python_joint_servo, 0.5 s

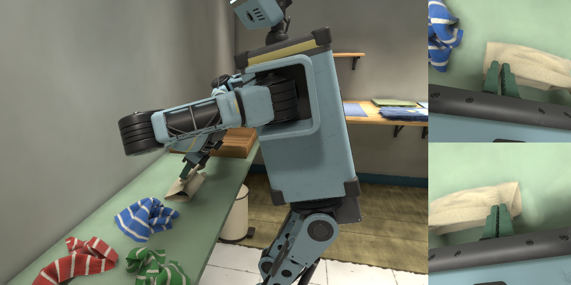R joints 93 28 -110 135 34 -92 114, 356 -93 91, 53 1 -85, 0 -100 -2, 2. L joints 94 24 -109 133 36 -93 114, 359 72 94, 53 0 -85, -1 -100 0, 7. Torso joints 485. Base. Camera -40 988 548, 28 -90 -32, -96 -28 -3
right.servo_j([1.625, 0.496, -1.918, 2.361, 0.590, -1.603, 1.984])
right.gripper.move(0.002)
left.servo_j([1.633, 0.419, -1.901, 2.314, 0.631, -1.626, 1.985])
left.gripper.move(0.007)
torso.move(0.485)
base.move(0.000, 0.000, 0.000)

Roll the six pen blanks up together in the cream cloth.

right.servo_j([1.525, 0.438, -2.056, 2.355, 0.342, -1.680, 2.090])
right.gripper.move(0.004)
left.servo_j([1.539, 0.359, -2.038, 2.311, 0.402, -1.702, 2.097])
left.gripper.move(0.004)
